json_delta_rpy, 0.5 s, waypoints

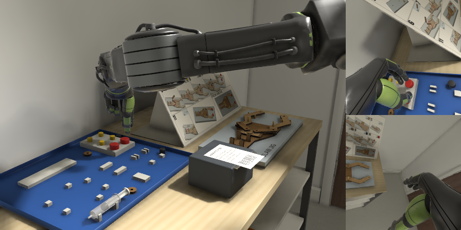R 381 -138 362, 0 0 -100, 100 0 0, 96, tips 15 -12 123, 21 106 124, 4 106 125, -13 107 122, -28 104 102. L 493 510 81, 4 -3 -100, -98 19 -5, 24, tips 15 -28 124, 23 -66 125, 6 -66 125, -10 -40 66, -21 -39 59. Base. Camera -465 675 450, 90 -28 -33, -29 -96 0

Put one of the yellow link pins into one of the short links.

{"right": {"position": {"x": 0.1, "y": 0.0, "z": 0.0}}, "left": {"position": {"x": 33.7, "y": 64.1, "z": -16.3}, "rotation": {"roll": 1.3, "pitch": -0.4, "yaw": 12.3}, "thumb": {"thumb_x": 0.1, "thumb_y": 0.1, "thumb_z": 0.1}, "index": {"index_x": 0.0, "index_y": -0.1, "index_z": 0.0}, "middle": {"middle_x": 0.0, "middle_y": -0.2, "middle_z": 0.1}, "ring": {"ring_x": 0.0, "ring_y": 0.0, "ring_z": 0.1}, "little": {"little_x": 0.2, "little_y": 0.0, "little_z": 0.1}}}
